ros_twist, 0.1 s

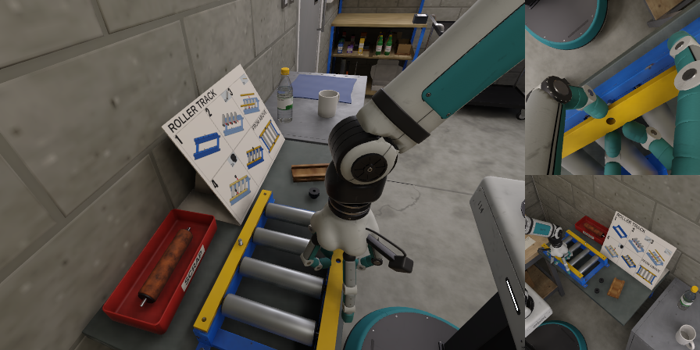R 412 120 80, 0 0 -100, 100 1 0, 24, tips 0 -21 132, 89 -29 145, 11 16 132, -11 16 132, -100 -33 140. Base. Camera 425 426 527, 29 -72 -63, -94 -34 -5

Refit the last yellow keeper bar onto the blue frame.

twist: {linear: {x: -0.005, y: -0.001, z: -0.031}, angular: {x: 0.00, y: 0.00, z: 0.00}}
gripper: {position: 0.009}
thumb: {thumb_x: 0.000, thumb_y: 0.000, thumb_z: 0.000}
index: {index_x: 0.000, index_y: 0.000, index_z: 0.000}
middle: {middle_x: 0.000, middle_y: 0.000, middle_z: 0.000}
ring: {ring_x: 0.000, ring_y: 0.000, ring_z: 0.000}
little: {little_x: 0.000, little_y: 0.000, little_z: 0.000}
cmd_vel: {linear: {x: 0.000, y: 0.000}, angular: {z: 0.00}}
